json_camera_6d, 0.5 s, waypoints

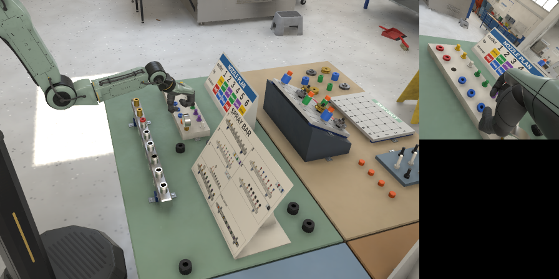R -122 -130 1647, 0 77 63, 76 -41 50, 18, tips 23 31 128, 23 82 130, 8 52 90, -14 49 80. Base. Camera 977, 3 -79 -61
{"arm": {"position": [-0.122, -0.130, 1.647], "rotation": [-0.650, -0.481, 0.588, 0.760, -0.410, 0.505], "gripper": 0.018, "thumb": [0.023, 0.031, 0.128], "index": [0.023, 0.082, 0.130], "middle": [0.008, 0.052, 0.090], "ring": [-0.014, 0.049, 0.080]}, "base": [0.000, 0.000, 0.000]}

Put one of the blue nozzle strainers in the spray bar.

{"arm": {"position": [-0.123, -0.125, 1.650], "rotation": [-0.651, -0.479, 0.589, 0.759, -0.414, 0.502], "gripper": 0.018, "thumb": [0.023, 0.031, 0.128], "index": [0.023, 0.082, 0.130], "middle": [0.008, 0.053, 0.089], "ring": [-0.014, 0.049, 0.080]}, "base": [0.000, 0.000, 0.000]}
